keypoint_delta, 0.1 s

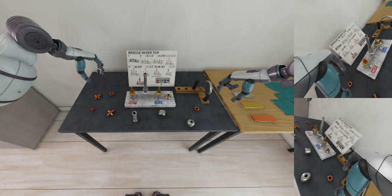R 431 389 358, -6 100 -4, -50 0 87, 39, tips 21 17 153, 21 99 155, 9 54 93. L -290 330 442, 0 100 1, -46 1 -89, 60, tips 21 -17 153, 34 -98 154, 9 -98 155. Base. Head 0 50. Camera 1413, 0 77 64, 100 0 0

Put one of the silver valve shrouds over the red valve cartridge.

R503502501502500496498500504t500501500i500500500m500500500 L500500500498501496502501504t500500500i500500500m500500500 B500500500
